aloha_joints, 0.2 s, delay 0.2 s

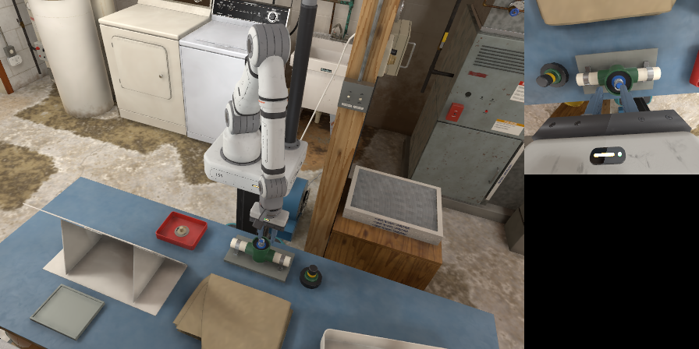R joints -36 28 136 -1 16 37, 354 214 129, 1 0 -100, 0 -100 0, 31. Torso joints 611. Base. Camera 1064 394 1013, -73 -22 -65, -35 94 7
[-0.631, 0.491, 2.365, -0.016, 0.280, 0.644, 0.28, 0.611, 0.000, 0.000, 0.000]

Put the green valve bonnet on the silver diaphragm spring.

[-0.799, 0.559, 2.172, 0.001, 0.403, 0.795, 0.38, 0.611, 0.000, 0.000, 0.000]
